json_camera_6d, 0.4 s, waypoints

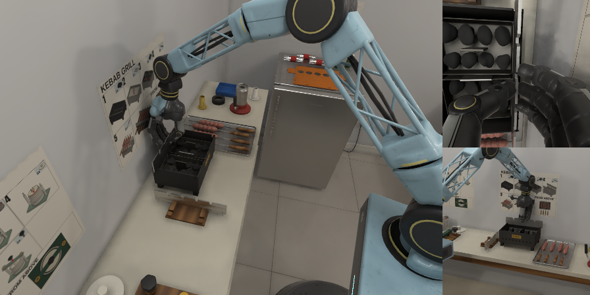R -203 -35 1003, -17 77 61, -96 -28 8, 0, tips 0 -11 176, 30 10 178, 0 10 178, -30 10 177. Base. Camera 1658, 4 -75 -66
{"arm": {"position": [-0.203, -0.035, 1.003], "rotation": [-0.234, 0.573, -0.786, -0.957, -0.278, 0.083], "gripper": 0.000, "thumb": [0.000, -0.011, 0.176], "index": [0.030, 0.010, 0.178], "middle": [0.000, 0.010, 0.178], "ring": [-0.030, 0.010, 0.177]}, "base": [0.000, 0.000, 0.000]}

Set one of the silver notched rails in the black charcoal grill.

{"arm": {"position": [-0.204, -0.022, 1.014], "rotation": [-0.234, 0.573, -0.785, -0.957, -0.278, 0.082], "gripper": 0.000, "thumb": [0.000, 0.011, 0.164], "index": [0.030, -0.003, 0.172], "middle": [0.000, -0.004, 0.172], "ring": [-0.030, -0.002, 0.172]}, "base": [0.000, 0.000, 0.000]}
